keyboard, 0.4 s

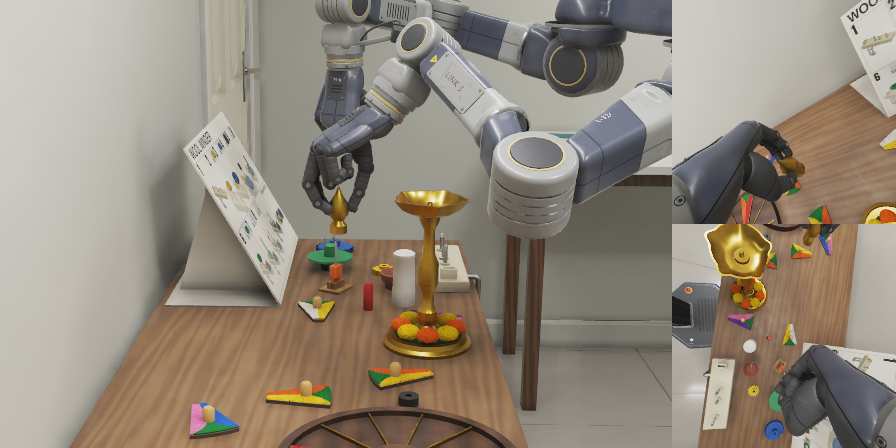R 49 290 1644, 34 76 55, -40 65 -65, 0, tips 21 44 81, 17 48 124, 6 43 74, -10 40 66, -22 39 60. L 4 315 1338, -1 100 0, 99 1 12, 20, tips 15 -29 124, 24 -64 125, 6 -63 125, -10 -43 56, -22 -42 51. Base. Camera 1330, 0 25 97, 100 0 0

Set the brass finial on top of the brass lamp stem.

L> d63 r49 w38 q4 x15
